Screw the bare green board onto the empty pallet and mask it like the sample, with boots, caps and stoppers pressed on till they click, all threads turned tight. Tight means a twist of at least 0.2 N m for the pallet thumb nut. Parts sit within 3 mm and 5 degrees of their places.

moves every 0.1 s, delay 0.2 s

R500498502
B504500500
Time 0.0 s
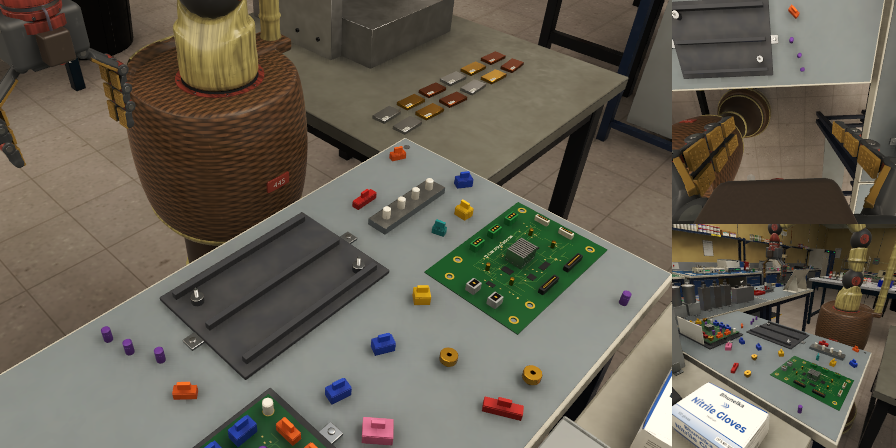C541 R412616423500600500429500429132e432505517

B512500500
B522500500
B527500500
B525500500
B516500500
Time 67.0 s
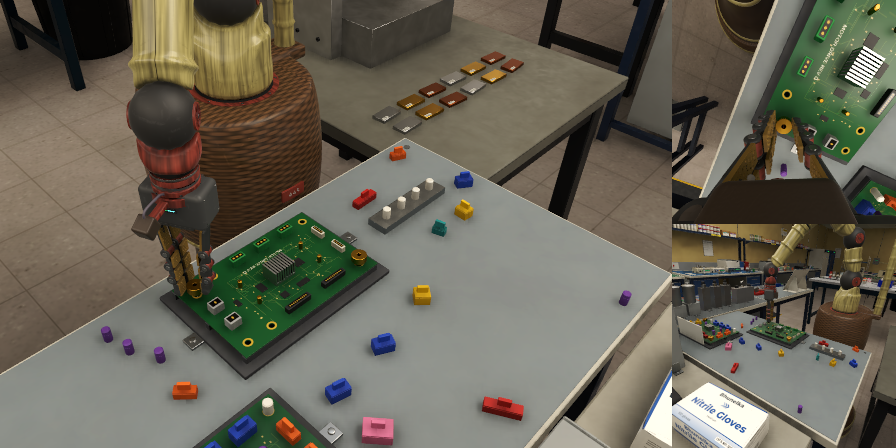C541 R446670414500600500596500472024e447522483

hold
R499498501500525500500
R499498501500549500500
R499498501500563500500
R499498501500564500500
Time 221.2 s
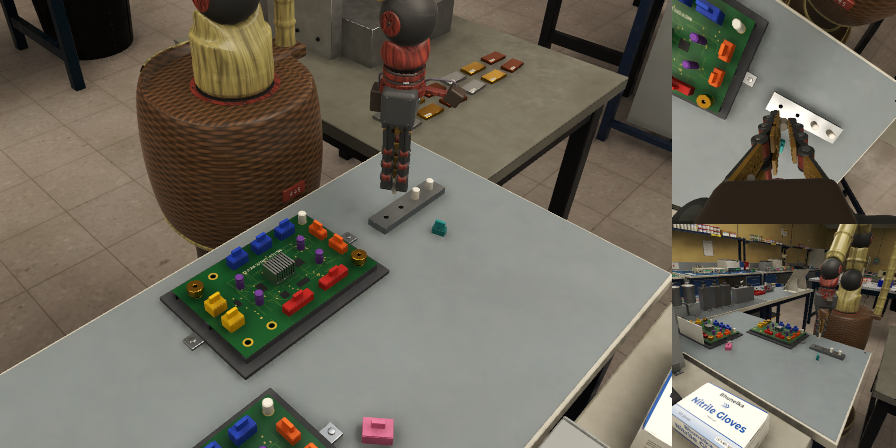C541 R522658463501600500522500597011e473513514

R460500448499492501500
R459500447499492501500
R459499447499492501500
R459499448499492501500
R460499448499492500500
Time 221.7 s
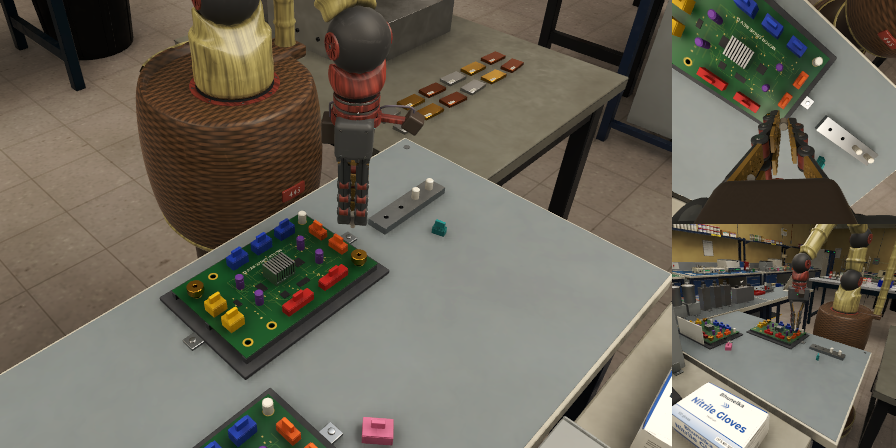C541 R503656437501600501510499600011e468514504

R460500448499492500500
R461504448499493501500
R463508451499493501500
R469516460499494501500
R477522471499495501500
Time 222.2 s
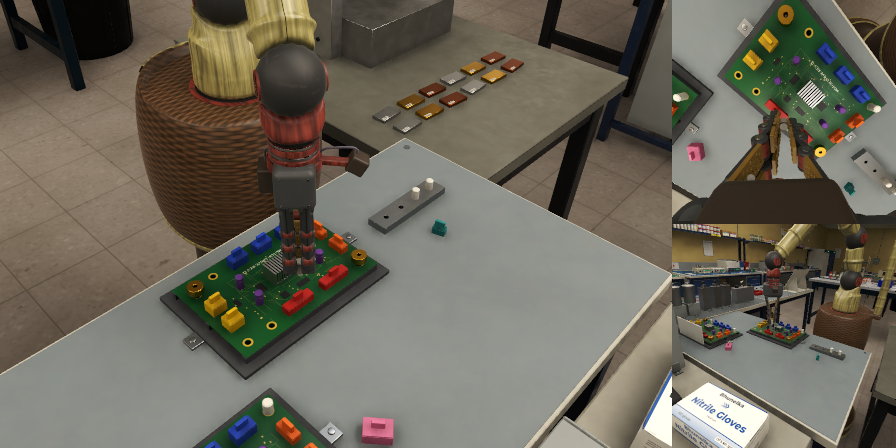C541 R484657410501600501497499600011e462519488

R487522485
R495517494
R499508500
R500502502499500500500
R500499501
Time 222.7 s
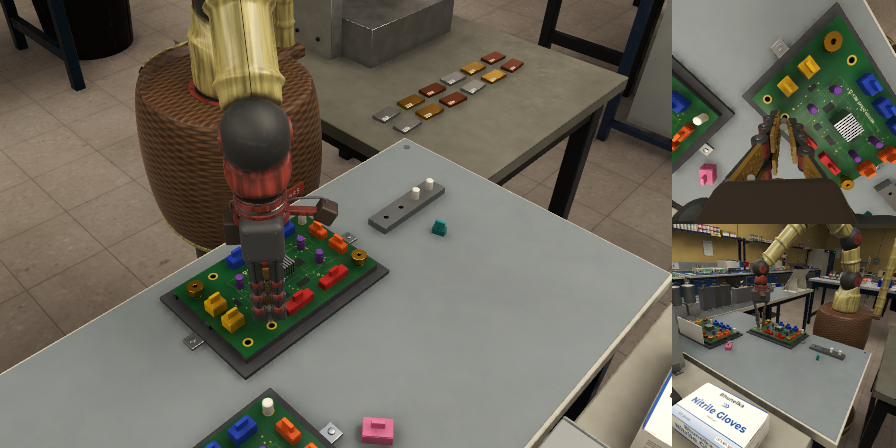C541 R475667399500600501491499600011e460527476

hold
hold
hold
hold
R502497503
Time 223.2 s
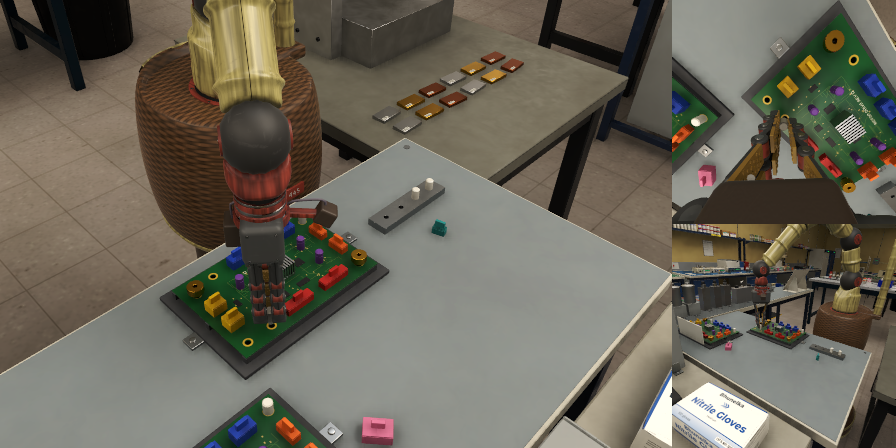C541 R475667399500600500491500600011e460528475

hold
hold
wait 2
R499499501
R499501502
R499503503
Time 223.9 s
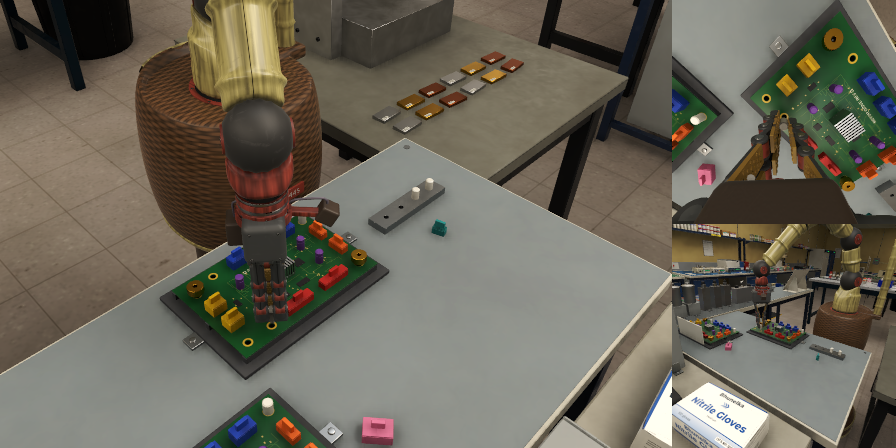C541 R476667399500600500491500600011e460528475

R499504503
R500503502
R500503501
R500503501
R500504502
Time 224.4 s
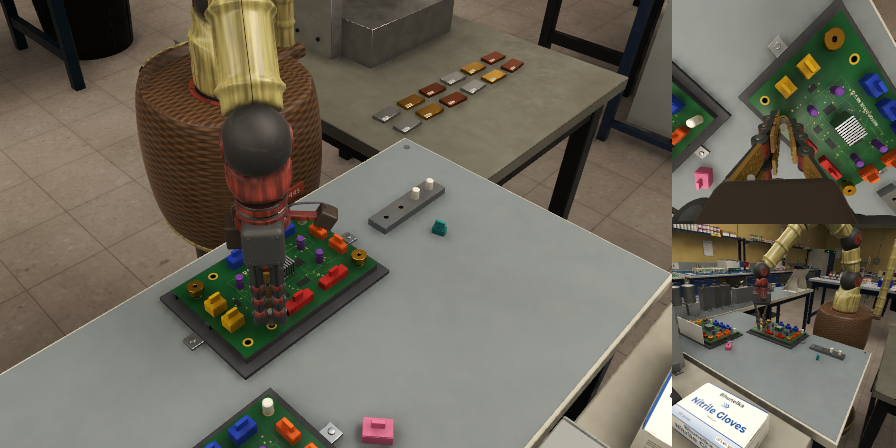C541 R475669399500600500491500600011e460528475

R500504502
R500504501
R500504501
R500506501
R500508502
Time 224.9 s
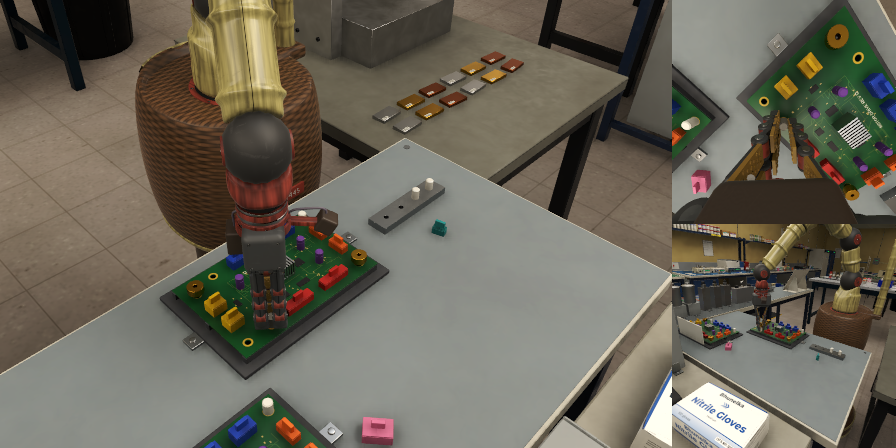C541 R475671399500600500491500600011e461530474

R500510502
R500511502
hold
hold
R500505502
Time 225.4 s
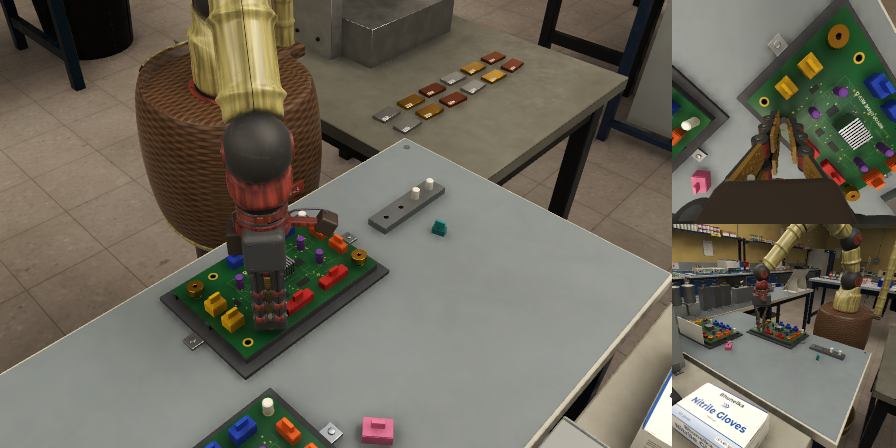C541 R475672399500600500491500600011e461530473

R500500502500500500510
R500498502
hold
hold
hold
